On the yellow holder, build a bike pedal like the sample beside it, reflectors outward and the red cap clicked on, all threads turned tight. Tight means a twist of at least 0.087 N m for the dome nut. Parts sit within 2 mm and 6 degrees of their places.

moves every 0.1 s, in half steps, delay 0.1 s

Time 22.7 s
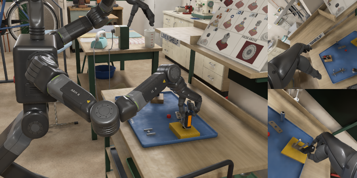C521 R559631523502600501596498528018t515524624i515571625m506543572r490540562l478539557e477609468 L510552610500600500404500474096t515512623i521394624m504394625r487393622l472396602e452551657

R498480502m500501502r500500502
R496466502r500500502
R496452502r500501502l501500501
R498446502
R498446502
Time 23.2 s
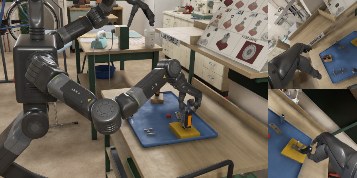C521 R559625523502600501596498528019t515523624i515571625m506544574r490540565l478539559e478607469 L510552610500600500404500474096t515512623i521394624m504394625r487393622l472396602e452551657

R498454502
R498470502
hold
hold
hold
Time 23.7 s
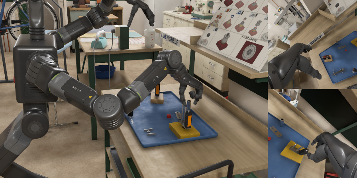C521 R559618523502600501596498528019t515523624i515571625m506544574r490540566l479540559e481603470 L510552610500600500404500474096t515512623i521394624m504394625r487393622l472396602e452551657

hold
Rt500496501i500505501m500500504
Rt500485502i502516502m499505523
Rt500473501i505526501m498527544
Rt500470498i505528498m497554545
Rt501478497i506520497m499551528
Ri505510497m503536507
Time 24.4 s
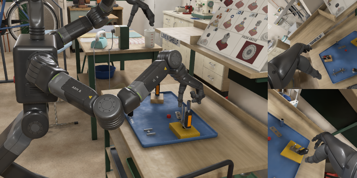C521 R559618523502600501596498528067t515500625i519596627m503566617r490540566l479540559e481603470 L510552610500600500404500474096t515512623i521394624m504394625r487393622l472396602e452551657

Ri503503499m503518500
Rt500498500
hold
R499500510t500510501i500497500m500493500
R504504532t500512501i500491500m500488500
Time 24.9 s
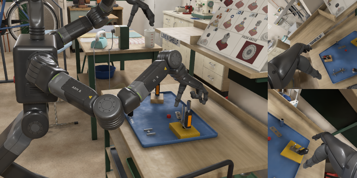C521 R559618523502600501596498528096t515487623i523603625m506606625r490540566l479540559e481603470 L510552610500600500404500474096t515512623i521394624m504394625r487393622l472396602e452551657

R510512563t500514501i500490500m500488500
R515518593t500510501m500488500
R520522614i501493499m500488500
R521524624498500500500t500502499i500489500m500488500e540500591
R521526628498502500500t500501498i500488500m500488500
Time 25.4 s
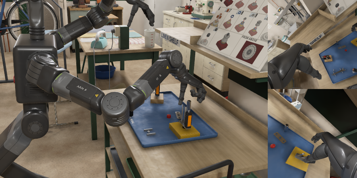C521 R562621536501600501596498528073t515504627i523592626m506591625r490540566l479540559e486605481 L510552610500600500404500474096t515512623i521394624m504394625r487393622l472396602e452551657

R521526626t500506499i500488500m500490500
R521526624500502500500t500510500i500495500m500495500
R522524618t500510500i500495500m500497500
R519526604500500500500t499500500i500499500
R513530575t500504499i500495499m500495499r500500499l500500499
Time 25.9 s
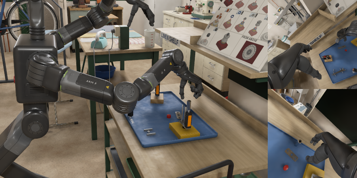C521 R568628568500600500596500527049t515513625i524577626m506576625r490540566l479540559e493604506 L510552610500600500404500474096t515512623i521394624m504394625r487393622l472396602e452551657

R505528542t500502500i500498500m500499500r500500501l500499500
R501518516t500505500i500499500
Ri500500501m500501500r500500501
Rt500510499i500495499m500496499r500501498l500500499
Rt500501500i500499500m500501500r500500499l500501500
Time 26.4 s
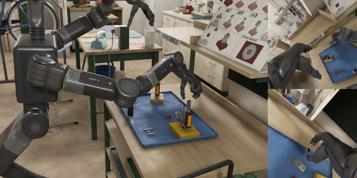C521 R570634578500600500596500527042t515517625i524574625m506574625r490540566l479539560e494605516 L510552610500600500404500474096t515512623i521394624m504394625r487393622l472396602e452551657

Rt500501500i500501500
Rr500500501
Rm500501500
hold
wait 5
R498512498
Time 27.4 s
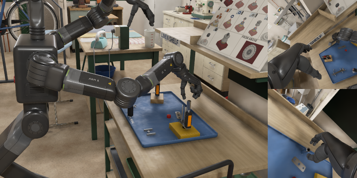C521 R570634578500600500596500527040t515520624i524574626m506574625r490540566l478540560e494605516 L510552610500600500404500474096t515512623i521394624m504394625r487393622l472396602e452551657

R496526498
R496538498
R498534500
R498522500
hold
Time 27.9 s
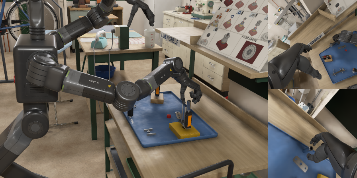C521 R570641578500600500596500527040t515520624i524574626m506574625r490540566l478540560e493608515 L510552610500600500404500474096t515512623i521394624m504394625r487393622l472396602e452551657

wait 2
Rt500503500i500497500m500498500
Rt500505500i500495500m500495500
Rt500505500i500495500
Rt500505500i500494500m500495500
Rt500504500i500494500m500495500
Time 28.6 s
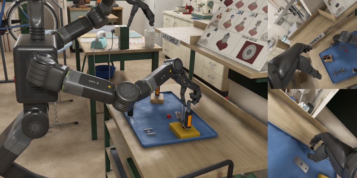C521 R570641578500600500596500527032t515524624i524570626m506571625r490540566l478540560e492609515 L510552610500600500404500474096t515512623i521394624m504394625r487393622l472396602e452551657

Rt500504500i500494500
Rt500504500i500494500m500495500
Rt500505500i500494500m500495500
Ri500494500
Rt500505500m500495500
